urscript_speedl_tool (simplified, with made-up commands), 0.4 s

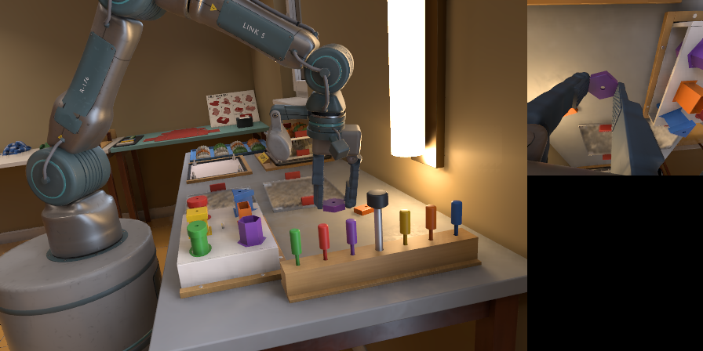R 87 247 681, -9 98 16, -98 -11 14, 40. Base. Camera 336, -3 26 96, 99 11 0

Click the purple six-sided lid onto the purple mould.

speedl(in_tool([0.099, 0.195, -0.062, 0.04, -0.03, 0.25]), a=5)
rq_move(253)
set_base([0.000, 0.000, 0.000])
